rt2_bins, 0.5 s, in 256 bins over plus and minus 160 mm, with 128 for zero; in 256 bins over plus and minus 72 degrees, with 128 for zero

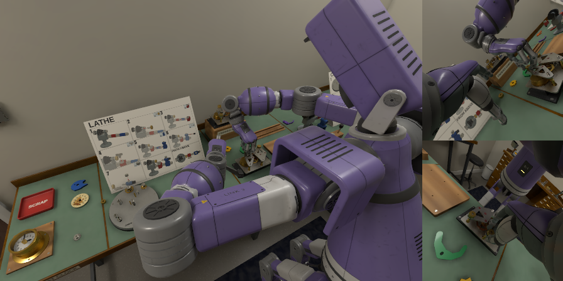R 432 66 76, 0 -1 -100, -97 -24 0, 13, tips 15 33 125, 24 60 126, 7 60 126, -10 40 66. L 419 216 120, 42 -19 -89, -74 49 -45, 96, tips 15 12 123, 24 -105 124, 6 -106 125, -10 -40 66. Base. Camera -74 507 713, 66 -34 -67, -46 -89 0

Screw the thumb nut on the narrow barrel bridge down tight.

0 128 128 128 128 128 104 255 129 138 124 127 122 126 127 126 126 128 128 125 128 128 128 128 128 128 0 128 128 128 128 128 128 128 128 128 128 128 128 128 128 128
